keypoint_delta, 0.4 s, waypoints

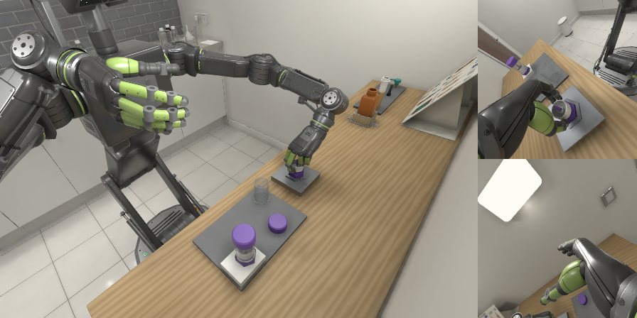R -106 138 350, 94 22 28, 26 11 -96, 96, tips 15 -12 123, 21 106 124, 4 106 125, -13 107 122, -28 104 102. L 158 521 580, 0 100 1, 82 0 57, 41, tips 15 -17 124, 24 -73 126, 7 -73 125, -10 -42 56, -22 -42 51. Base. Camera 1452, -4 64 77, 100 7 0

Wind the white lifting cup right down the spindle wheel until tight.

R500499502501500501501500501t500500500 L501500503465499534532500463t500504500i500493500m500493500r500501508l501501505 B500500500
